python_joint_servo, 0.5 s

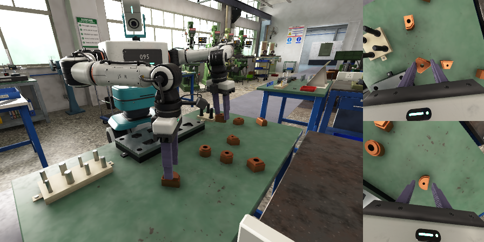R joints 86 17 -88 51 87 -89 -10, 612 -167 878, -1 0 -100, 68 -74 -1, 57. L joints 99 38 -101 100 -90 92 -34, 474 215 916, 2 18 -98, 100 -8 1, 47. Torso joints 341. Base. Camera 966 -387 1184, -75 55 -36, 60 80 -2
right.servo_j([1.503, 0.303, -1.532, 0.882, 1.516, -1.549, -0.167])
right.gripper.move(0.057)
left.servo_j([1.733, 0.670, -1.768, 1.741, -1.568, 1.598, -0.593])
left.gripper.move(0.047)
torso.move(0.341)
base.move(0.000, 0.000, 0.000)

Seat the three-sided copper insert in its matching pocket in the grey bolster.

right.servo_j([1.502, 0.304, -1.532, 0.884, 1.515, -1.547, -0.166])
left.servo_j([1.730, 0.484, -1.728, 1.973, -1.462, 1.610, 0.046])
left.gripper.move(0.037)
